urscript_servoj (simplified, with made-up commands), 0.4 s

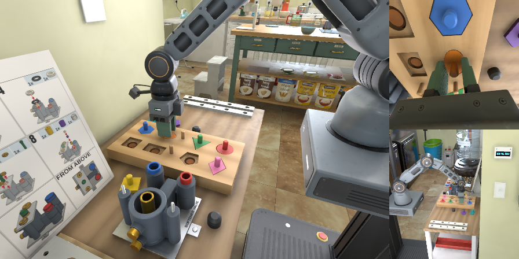R joints -15 45 90 1 46 7, 554 131 56, -1 1 -100, 12 -99 -1, 26. Torso joints 511. Base. Camera 302 573 380, 30 -79 -54, -93 -36 2
servoj([-0.2556, 0.7773, 1.5641, 0.0098, 0.8033, 0.1266])
rq_move(185)
set_torso([0.511])
set_base([0.000, 0.000, 0.0000])

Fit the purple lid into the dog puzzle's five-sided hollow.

servoj([-0.2110, 0.6967, 1.5513, 0.0092, 0.8963, 0.0743])
set_base([0.000, 0.000, -0.0005])
